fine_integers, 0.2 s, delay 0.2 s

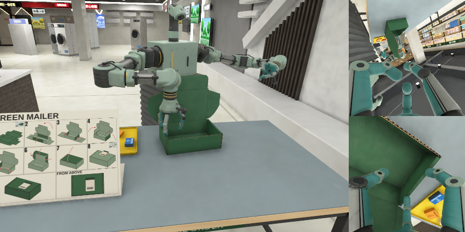R 402 -308 94, 0 -1 -100, -40 -92 1, 88, tips 0 -52 146, 45 26 145, -45 26 145. L 459 331 274, 14 -96 -23, 97 18 -16, 9, tips 0 0 147, 16 -10 108, -17 -9 108. Base. Camera 1152 -873 553, -72 57 -39, 61 79 2
40213,-30838,9422,30673,-6373,24,8787,0,-5219,14640,4470,2631,14545,-4457,2630,14516,45893,33080,27356,11579,15768,-11045,941,0,13,14707,1643,-952,10827,-1662,-921,10790,0,0,0

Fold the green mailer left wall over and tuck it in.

40160,-31001,7954,30765,-6407,39,8839,0,-5243,14645,4530,2619,14724,-4557,2630,14716,46019,32977,27348,11589,15795,-11038,939,0,11,14710,1636,-954,10779,-1612,-963,10826,-2,-9,3
